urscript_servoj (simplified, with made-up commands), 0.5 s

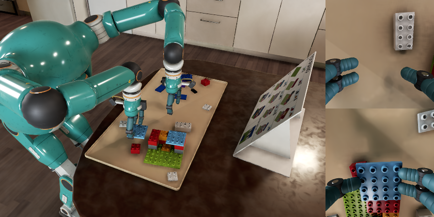R joints 129 53 -89 115 100 -78 -17, 436 -48 68, 0 0 -100, -26 97 -1, 49, tips 0 -34 131, 12 32 132, -12 32 132. L joints 131 63 -96 106 -77 75 -11, 509 127 70, 2 -1 -100, 19 -98 1, 58, tips 0 38 136, 12 -37 137, -12 -37 137. Torso joints 328. Base. Camera 832 -648 722, -34 71 -62, 90 43 0
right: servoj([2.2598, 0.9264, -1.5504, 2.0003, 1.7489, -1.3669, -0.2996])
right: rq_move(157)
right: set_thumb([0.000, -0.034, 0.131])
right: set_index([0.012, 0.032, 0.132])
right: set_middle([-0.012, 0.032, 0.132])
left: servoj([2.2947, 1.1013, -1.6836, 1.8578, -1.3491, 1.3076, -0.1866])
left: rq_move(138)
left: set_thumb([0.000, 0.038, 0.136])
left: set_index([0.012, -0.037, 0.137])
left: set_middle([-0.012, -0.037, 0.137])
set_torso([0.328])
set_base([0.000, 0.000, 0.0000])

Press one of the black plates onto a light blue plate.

right: servoj([2.2496, 0.8199, -1.5324, 1.6950, 1.7746, -1.4186, -0.4570])
right: rq_move(188)
right: set_thumb([0.000, -0.027, 0.130])
right: set_index([0.012, 0.027, 0.130])
right: set_middle([-0.012, 0.026, 0.130])
left: servoj([2.2435, 1.4431, -1.6996, 2.1422, -1.4133, 1.3033, -0.2656])
left: set_middle([-0.012, -0.037, 0.136])
